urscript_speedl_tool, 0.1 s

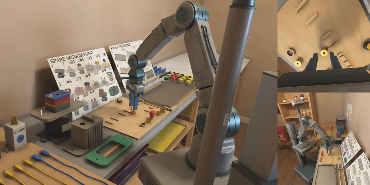R 18 506 1146, 0 100 -1, -44 1 90, 35. Base. Camera 563, 3 35 93, 100 -9 0

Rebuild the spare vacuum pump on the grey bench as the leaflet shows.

speedl(in_tool([-0.005, 0.003, 0.016, 0.00, 0.00, 0.00]), a=5)
rq_move(173)
set_base([0.000, 0.000, 0.00])
